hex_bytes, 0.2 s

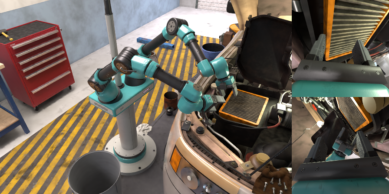R 346 727 890, 90 30 32, -39 89 25, 70. L 460 772 1035, 39 88 -26, 74 -47 -49, 64. Camera 1802, -3 60 80, 100 4 0

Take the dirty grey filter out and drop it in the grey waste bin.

8008007FF8008008004167FA7E884A800800800523
